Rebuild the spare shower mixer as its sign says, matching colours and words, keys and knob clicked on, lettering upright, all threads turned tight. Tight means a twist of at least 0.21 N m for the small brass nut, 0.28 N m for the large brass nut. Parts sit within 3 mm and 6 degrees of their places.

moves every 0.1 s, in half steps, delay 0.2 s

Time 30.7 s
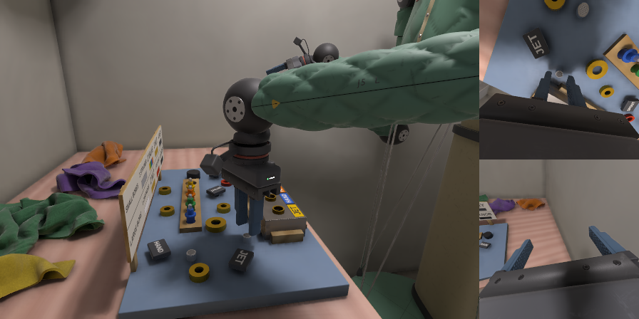C518 R526505516409537518505466594110e671560543 L504567358500600500445500583030e607483292

L501518503500502500482
L501510503
hold
hold
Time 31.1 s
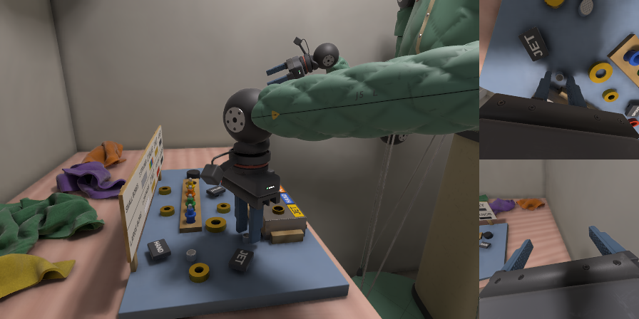C518 R526505516409537518505466594110e671560543 L504572359500600500445500584030e607485293

hold
hold
L502494501
L502484501
L505468503500504500500
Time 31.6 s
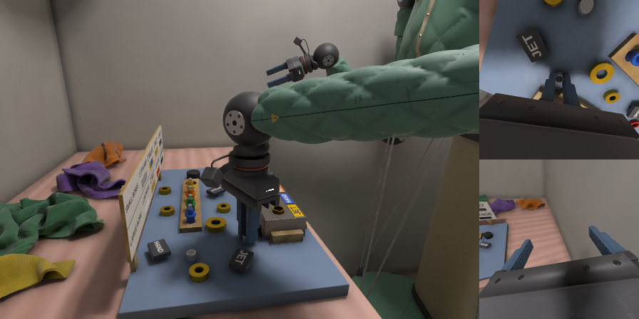C518 R526505516409537518505466594110e671560543 L504572358500600500445500584015e607485293

L514446509500520500500
L525428516500534500500
L546432528500542500500
L564448539500544500500
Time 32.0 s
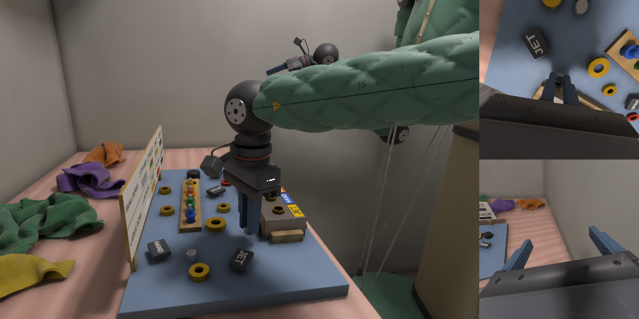C518 R526505516409537518505466594110e671560543 L506564359500600500454500589015e608479289

L561478535500536500500
L545500526500524500500
L524510516501510498500
hold
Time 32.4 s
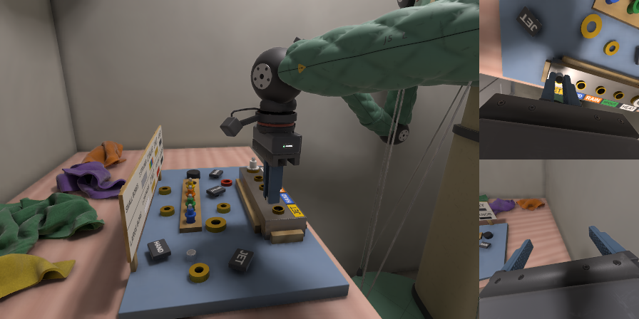C518 R526505516409537518505466594110e671560543 L518556367499600500482500598015e611472286

hold
hold
L504496502
hold
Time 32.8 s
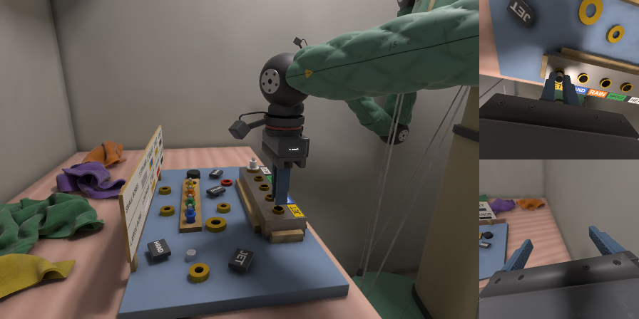C518 R526505516409537518505466594110e671560543 L519557367500600500483500599015e611473286

L502498501
L502504501
L504512502
L504514502
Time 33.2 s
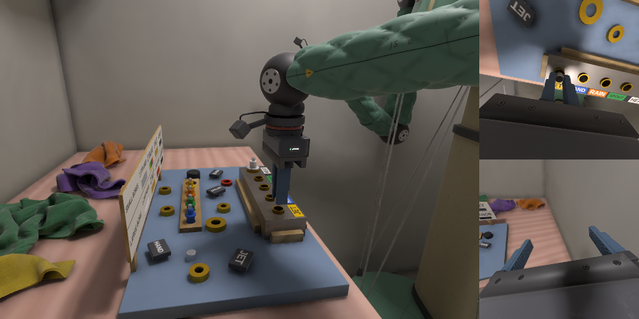C518 R526505516409537518505466594110e671560543 L519557367500600500483500599015e611473286

L504512502
L504506502
hold
hold
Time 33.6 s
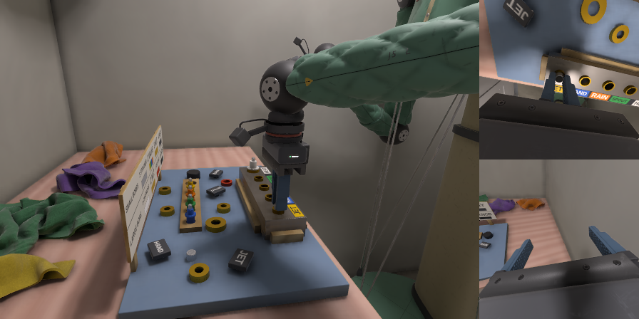C518 R526505516409537518505466594110e671560543 L519561367500600500483500599015e611474287

hold
L502496501499500502512
hold
hold
hold
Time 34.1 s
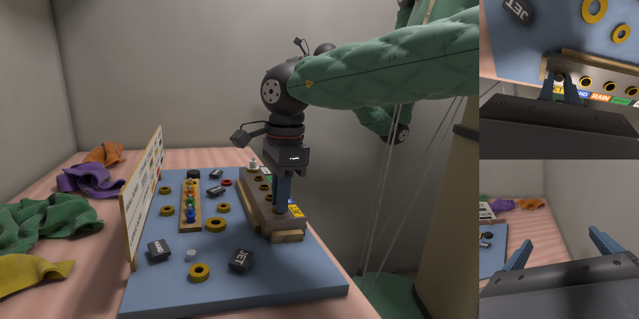C518 R526505516409537518505466594110e671560543 L519561367500600500483500599027e611474287

L497490501500502500500
L493478497
L470472484500512500500
L438478467500528500500
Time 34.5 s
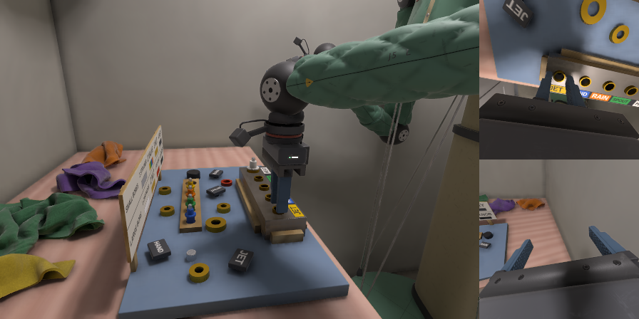C518 R526505516409537518505466594110e671560543 L518559367500600500484500599027e611474286

L412490452500542500500
L400502444500548500500
L397514443499550502503e448526531
L397524443499552502500e444530535
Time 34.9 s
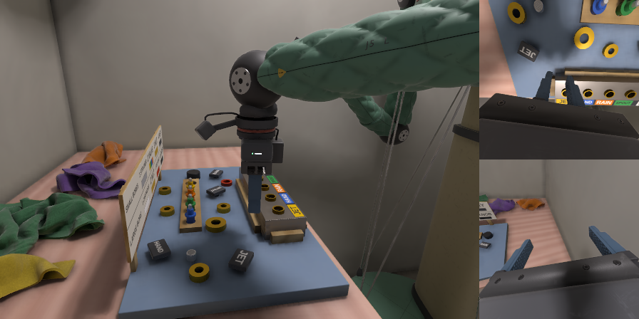C518 R526505516409537518505466594110e671560543 L501557357500600501512499599027e604476289

L415530451497544501500
L441534466497530501500
L468528483499516502500
L489514495499506502500
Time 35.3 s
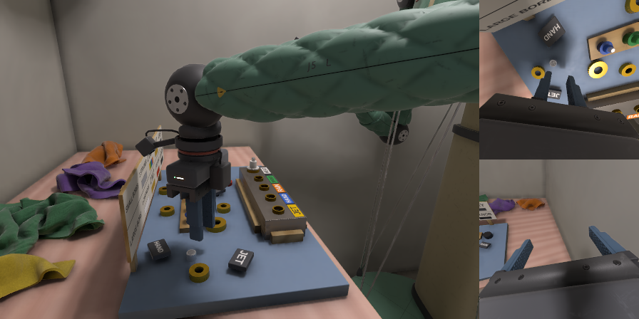C518 R526505516409537518505466594110e671560543 L482564346501600500542500591030e595481296

L500502500
hold
hold
hold
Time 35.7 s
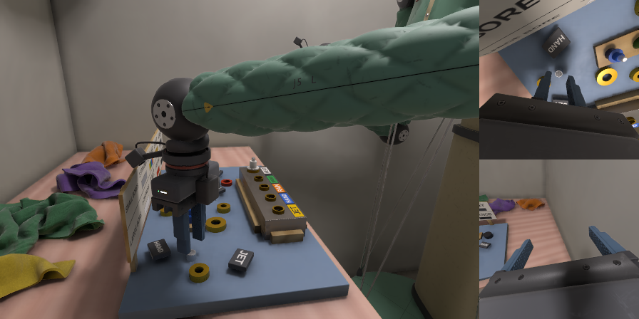C518 R526505516409537518505466594110e671560543 L481567346500600500544500590030e594483297

L502506501
L502516501
L504520502
L504518502500500500482
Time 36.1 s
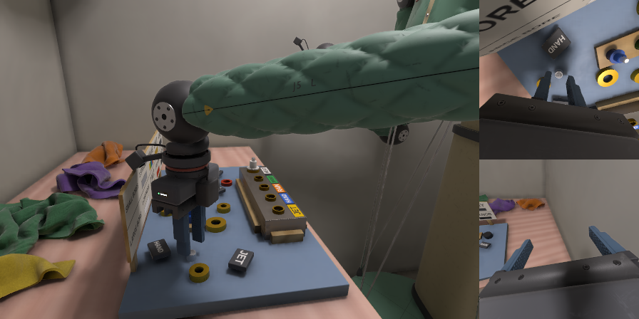C518 R526505516409537518505466594110e671560543 L480570346500600500544500590030e594484298

hold
L502500501
hold
L503494504
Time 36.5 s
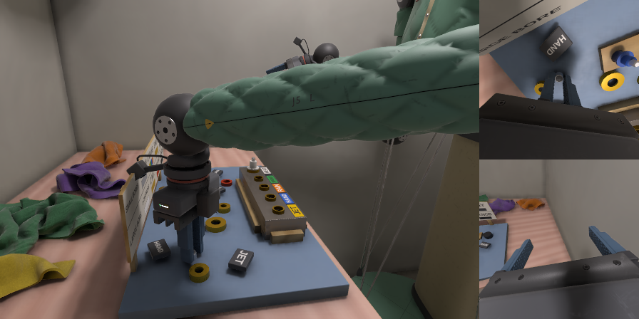C518 R526505516409537518505466594110e671560543 L481572345500600500544500590015e594485298

L507482508
L514468518500496500500
L532458546500484500500
L552452573500474500500
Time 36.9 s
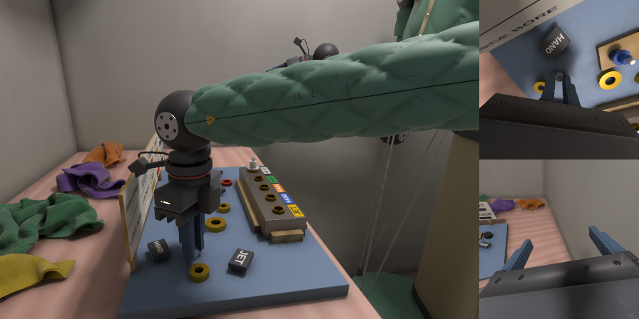C518 R526505516409537518505466594110e671560543 L483568348500600500542500591015e594484297

L564452590500466500500
L571456598500460500500
L571464602500460500500
L571470602501460498500
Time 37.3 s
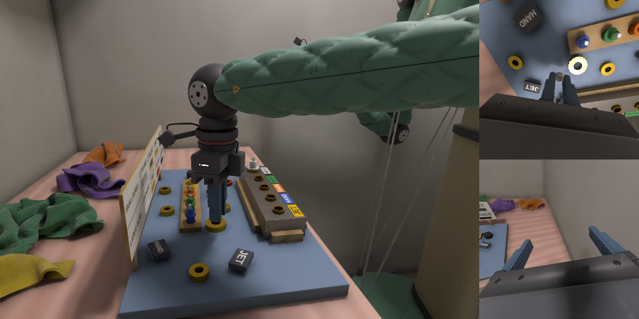C518 R526505516409537518505466594110e671560543 L496559368499600499516501599015e598483295

L571476604501460498500
L570484599500462500500e497534521
L557498580500472500500
L541508554500484500500
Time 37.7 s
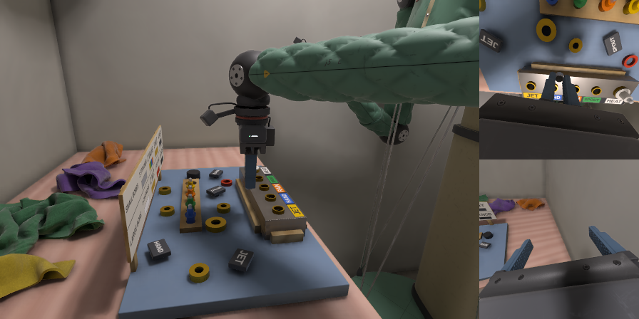C518 R526505516409537518505466594110e671560543 L509555387500600500491500600015e599489298

L521510530
L508506511501498498500
hold
hold
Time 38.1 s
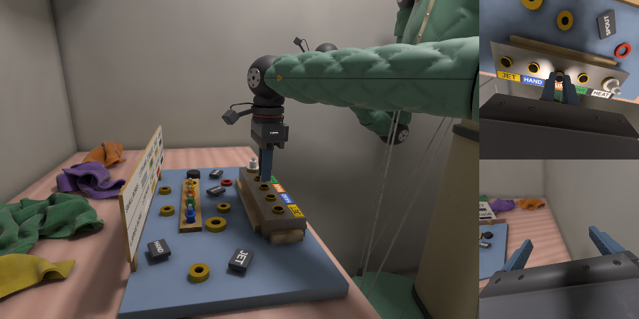C518 R526505516409537518505466594110e671560543 L514557394500600500483500599015e599493301

hold
L504504502
L504510500
L504514500
L502514501
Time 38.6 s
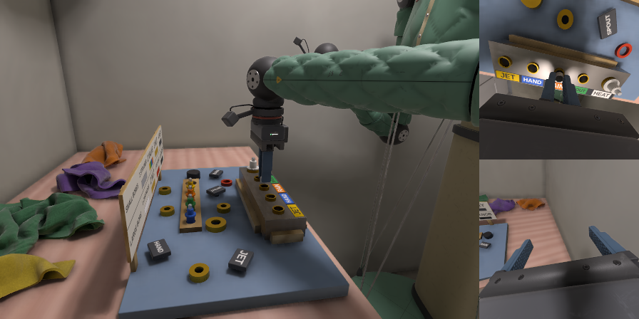C518 R526505516409537518505466594110e671560543 L515559394501600500483500599015e599494301

hold
hold
hold
L502496501499500502512
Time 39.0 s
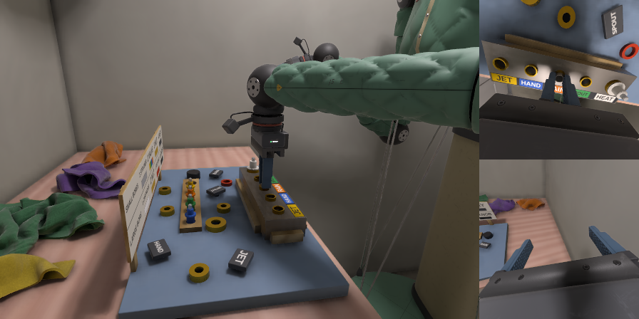C518 R526505516409537518505466594110e671560543 L515561394501600500483500599015e599495301

hold
hold
hold
L499490502
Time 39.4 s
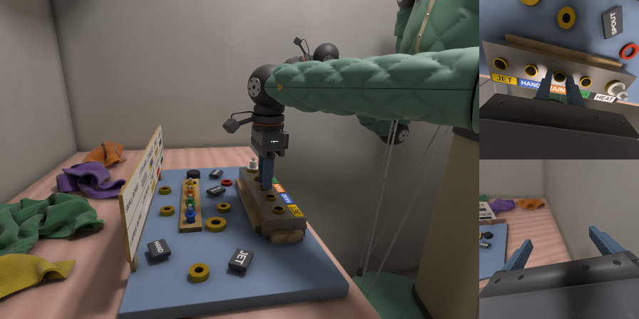C518 R526505516409537518505466594110e671560543 L515561394500600500483500599027e599494301

L494478504
L470468503
L436466501
L405472500
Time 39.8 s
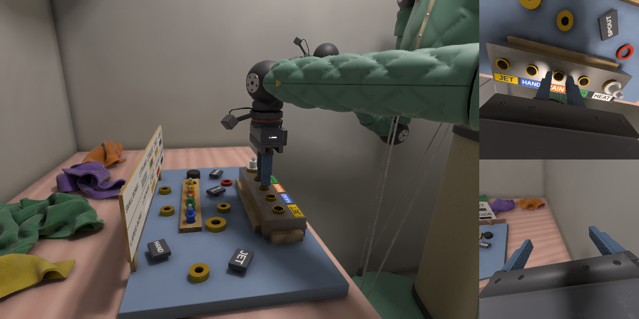C518 R526505516409537518505466594110e671560543 L512557394500600500483500599027e597494302

L389482501
L385492501
L389502501
L407512500
